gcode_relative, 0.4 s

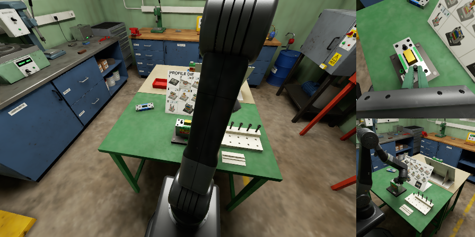R 441 10 1001, 24 57 -79, 92 -39 0, 9. Base. Camera -89 15 1538, 70 13 -70, 18 -98 0

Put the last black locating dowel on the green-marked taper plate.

G91 G1 X1.8 Y1.5 Z-8.5 A0.0 B0.0 C0.0 S0.0
